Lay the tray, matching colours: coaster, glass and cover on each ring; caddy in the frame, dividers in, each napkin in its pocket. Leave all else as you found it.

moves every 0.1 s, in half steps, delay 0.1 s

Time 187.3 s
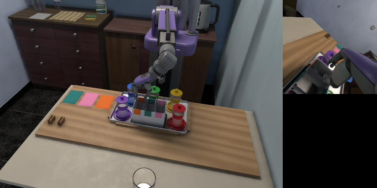C537 R504665469500600499400500508030t515525622i524571624m506570623r491531577l483532568e533614496

R468488514500460500500l500501502
R467490516500458500500l500500502
R460490518500458500500
R454488522499460502500
R447492524499460502500
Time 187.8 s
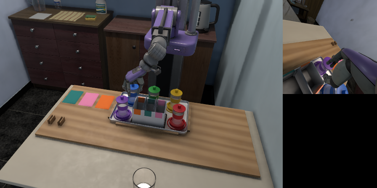C537 R494662473500600500404500472030t515525622i524571624m506570623r491532578l482532570e524612509

R445496526497458501500
R445502526498458499500
R445508526500460500500
R445516526500460500500
R445522526499458502500
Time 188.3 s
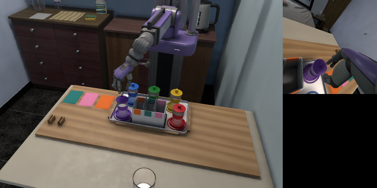C537 R481664479501600500420500440030t515525622i524571624m506570623r491532578l482532570e509613522

R445530526499458502500
R445534526500460500500
R445540526500460500500
R447544526500458500500
R452544522499458502500
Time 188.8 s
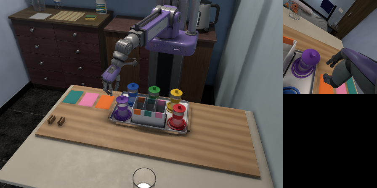C537 R467673485500600500447500415030t515525622i524571624m506570623r491532578l482532570e491621532

R459538520499458502500
R467532516500460500500
R472528514500462500500
R470536513500472500500
R468546514500484500500
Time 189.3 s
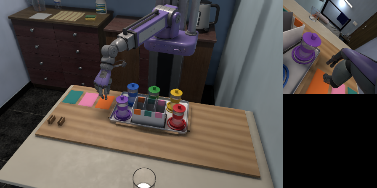C537 R458683489500600500477500403030t515525622i524571624m506570623r491532578l482532570e477629536

R470550515500492500500
R477550513
R487540506
R494530504
R499514502
